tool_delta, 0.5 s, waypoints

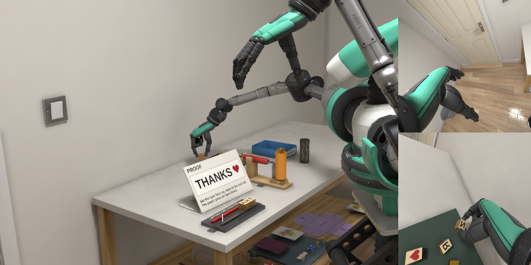R -17 581 1874, 0 100 -1, -100 0 -4, 12, tips 15 26 124, 16 62 126, 6 45 63, -10 42 56, -22 42 51. L 131 142 915, -1 100 0, 100 1 -4, 96, tips 15 12 123, 21 -106 124, 4 -106 125, -13 -107 122, -28 -104 102. Base. Camera 652, -1 25 97, 100 4 0

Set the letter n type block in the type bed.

R572486394501500513488t502518495i502483494m500500500r500499501l500500500 L500500500 B500500500
